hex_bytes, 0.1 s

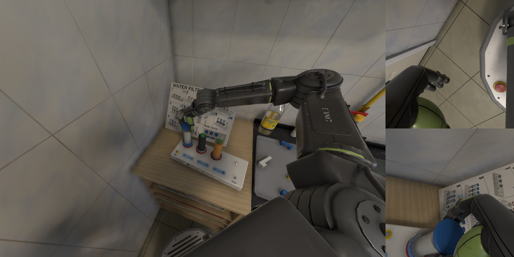R -28 444 455, 1 100 -1, -62 1 78, 49, tips 15 13 124, 25 77 126, 7 78 126, -10 41 57, -21 40 53. L -234 958 -185, 54 61 -59, 69 -71 -10, 96, tips 15 12 123, 21 -106 124, 4 -106 125, -13 -107 122, -28 -104 102. Base. Head -25 45. Camera 1445, 0 71 71, 100 0 0

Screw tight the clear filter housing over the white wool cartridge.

800800800802805A64A36800800800800800800800800800800800800800800800800800800800800800000800800800800800800800800800800800800800800800800800800800800
